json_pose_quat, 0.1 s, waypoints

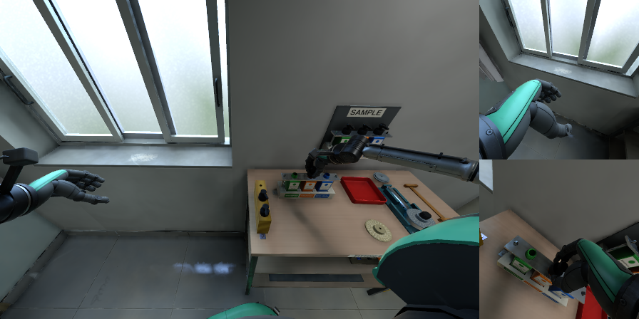R 460 -446 138, -1 0 -100, 98 -20 -1, 23, tips 14 27 124, 24 65 125, 6 65 124, -10 43 56, -22 41 51. L 466 255 254, 25 -52 -82, -91 -42 -1, 64, tips 15 -7 124, 21 -86 125, 4 -86 126, -12 -87 121, -28 -89 109. Base. Camera 101 -24 600, 73 -22 -65, -28 -96 1
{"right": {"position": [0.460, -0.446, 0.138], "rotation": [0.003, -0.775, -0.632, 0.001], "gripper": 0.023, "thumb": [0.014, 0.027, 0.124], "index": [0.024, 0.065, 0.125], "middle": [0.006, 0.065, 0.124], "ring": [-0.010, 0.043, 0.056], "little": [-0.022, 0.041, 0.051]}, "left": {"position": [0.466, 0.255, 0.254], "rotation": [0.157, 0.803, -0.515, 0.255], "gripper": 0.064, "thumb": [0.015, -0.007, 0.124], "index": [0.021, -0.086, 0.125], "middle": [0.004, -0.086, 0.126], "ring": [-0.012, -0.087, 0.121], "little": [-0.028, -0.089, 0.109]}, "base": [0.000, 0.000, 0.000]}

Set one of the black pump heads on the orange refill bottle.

{"right": {"position": [0.460, -0.446, 0.134], "rotation": [0.002, -0.896, -0.444, 0.001], "gripper": 0.008, "thumb": [0.016, 0.048, 0.118], "index": [0.023, 0.055, 0.122], "middle": [0.005, 0.056, 0.122], "little": [-0.021, 0.041, 0.051]}, "left": {"position": [0.466, 0.255, 0.253], "rotation": [0.159, 0.802, -0.517, 0.254], "ring": [-0.012, -0.086, 0.121], "little": [-0.027, -0.089, 0.110]}}
